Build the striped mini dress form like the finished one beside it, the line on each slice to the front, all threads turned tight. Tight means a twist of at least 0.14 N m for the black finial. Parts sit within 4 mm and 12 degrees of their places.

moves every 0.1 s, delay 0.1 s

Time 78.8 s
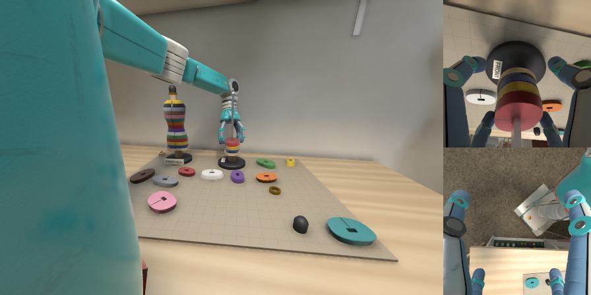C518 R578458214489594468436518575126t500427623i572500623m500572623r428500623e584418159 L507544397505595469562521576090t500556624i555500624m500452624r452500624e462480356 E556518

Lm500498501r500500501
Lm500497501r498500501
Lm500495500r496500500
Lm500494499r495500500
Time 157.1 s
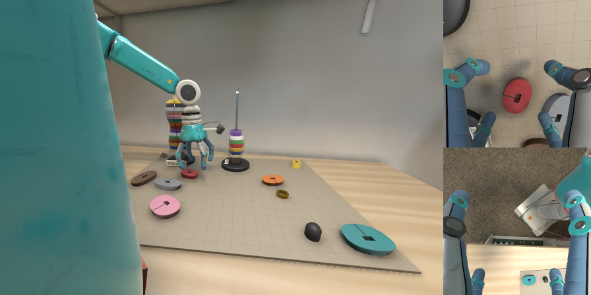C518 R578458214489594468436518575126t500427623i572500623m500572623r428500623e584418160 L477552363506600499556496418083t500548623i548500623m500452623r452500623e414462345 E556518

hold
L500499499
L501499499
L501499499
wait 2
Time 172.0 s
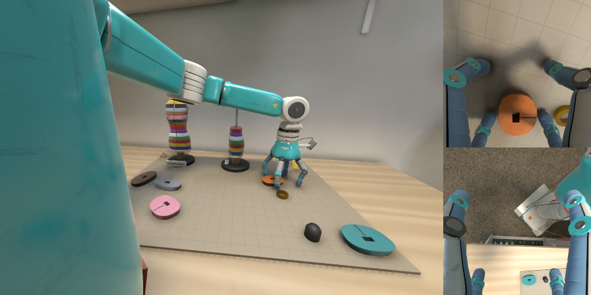C518 R578458214489594468436518575126t500427623i572500623m500572623r428500623e584418159 L546563355500600500583500445082t500547623i548500623m500452623r452500623e475494352 E556518

Lt500498500i498500500m500503500r503500500
Lt500495500i495500500m500505500r505500500
Li493500499m500507499r507500499
Lt500489498i483500497m500517497r517500497
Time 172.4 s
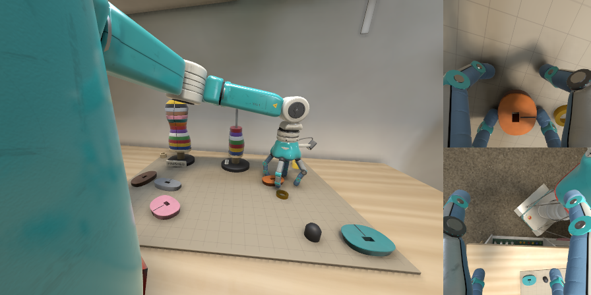C518 R578458214489594468436518575126t500427623i572500623m500572623r428500623e584418159 L546563355500600500583500445069t500541623i542500623m500458623r458500623e475494352 E556518

Lt500485496i476500493m500525493r525500493
L499496499t500501501i503500501m500502501r502500501
L499487499t500507502e499491502
L500476500500501500500m500502500
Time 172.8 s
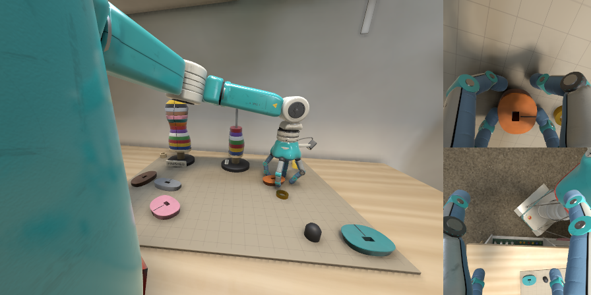C518 R578458214489594468436518575126t500427623i572500623m500572623r428500623e584418159 L545563355500600500583500445054t500529621i524500620m500461623r462500623e475493352 E556518

L500465502500508500500r503500500
L499457503500515500500m500505499r504500499
L498450504500521500500r505500499
L498447504500525500500m500505499
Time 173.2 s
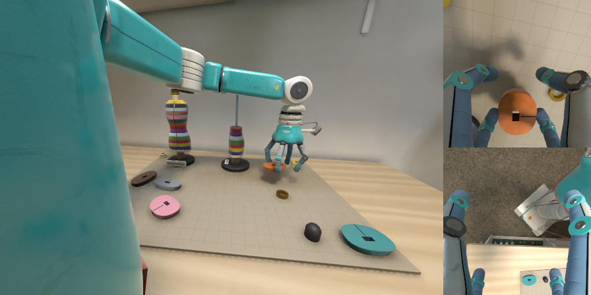C518 R578458214489594468436518575126t500427623i572500623m500572623r428500623e584418159 L545546356500600500574500433064t500537623i537500623m500460623r460500624e473483354 E556518

L497445504500527500500m500506499r505500499
L495445505500527500500r506500499
L492446508500527500500m500506499
L490447511499528500500m500507499
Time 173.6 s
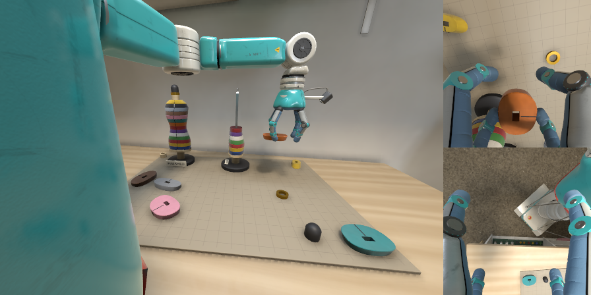C518 R578458214489594468436518575126t500427623i572500623m500572623r428500623e584418159 L544525358500600500546500411064t500537623i537500623m500460623r460500623e472475354 E556518

L487448513499528500500r507500499
L484450515500528500500
L480452518501529500500m500508499r508500499
L476456521500531500500e487476498
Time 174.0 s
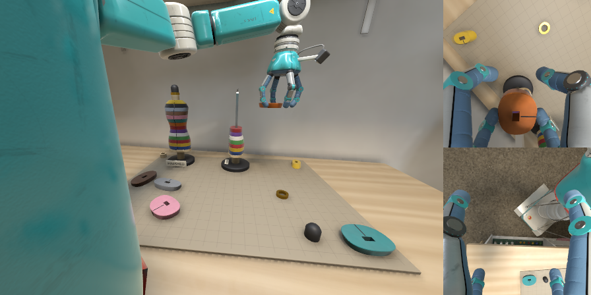C518 R578458214489594468436518575126t500427623i572500623m500572623r428500623e584418159 L539503363500600500505500400063t500537623i537500623m500461623r460500623e469465354 E556518

L469464525500533500500e479477498
L463472529500535500500m500509499r509500499
L460485531500535500500
L461495530500533500500
